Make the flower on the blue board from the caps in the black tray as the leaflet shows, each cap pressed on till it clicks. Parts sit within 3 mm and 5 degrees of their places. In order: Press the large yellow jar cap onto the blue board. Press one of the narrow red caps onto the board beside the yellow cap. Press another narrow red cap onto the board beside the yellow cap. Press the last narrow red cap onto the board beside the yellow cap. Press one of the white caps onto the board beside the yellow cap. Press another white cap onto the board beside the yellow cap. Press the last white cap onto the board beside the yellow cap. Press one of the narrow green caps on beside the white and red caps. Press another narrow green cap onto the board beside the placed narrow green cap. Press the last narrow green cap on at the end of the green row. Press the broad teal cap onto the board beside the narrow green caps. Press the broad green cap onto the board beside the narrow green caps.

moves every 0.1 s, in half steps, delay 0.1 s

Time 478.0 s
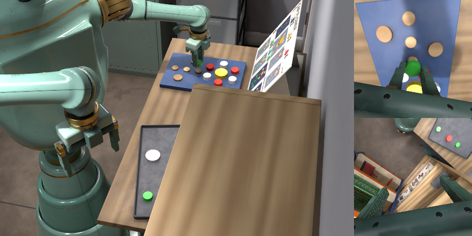C544 R442718442500600500580500560110e370663443 L509818656500600500554500584031e439746645

hold
hold
hold
L503500500
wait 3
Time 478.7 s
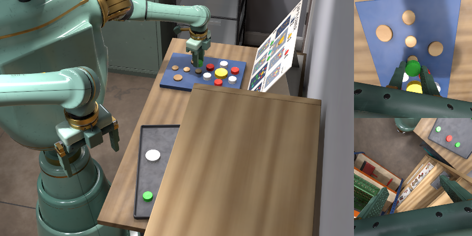C544 R442718442500600500580500560110e370663443 L509818656500600500554500584031e439746645

L499510499
L497522497
L499528499
L500526500
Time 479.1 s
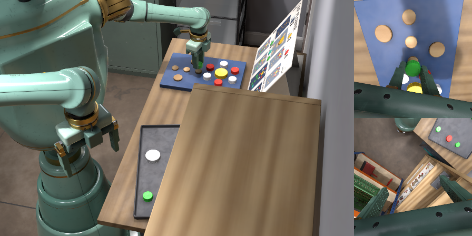C544 R442718442500600500580500560110e370663443 L509821656500600500554500584031e439747644

L500522500
L499522499
L499520499
L500516500
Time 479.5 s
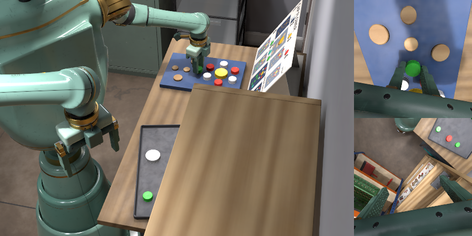C544 R442718442500600500580500560110e370663443 L509826656500600500554500584031e441749642

L500514500
L500518500
hold
hold
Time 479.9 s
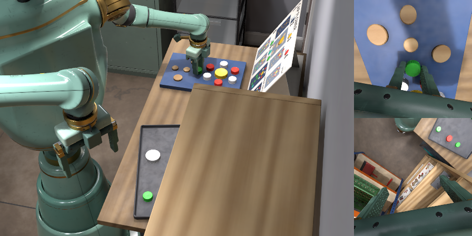C544 R442718442500600501580500560110e370663443 L509827656500600500554500584031e441750642

L500508500
L500498500
L500496500
L500496500501500499500
hold
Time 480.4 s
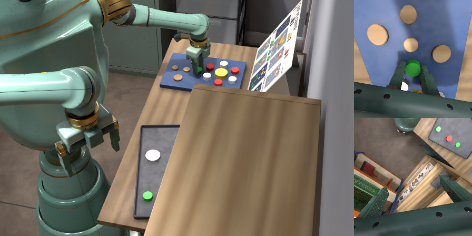C544 R443718442500600500580500560110e370663443 L509827656500600499554501584031e441749642

hold
hold
L500498500501500499514
L500498500501500499508
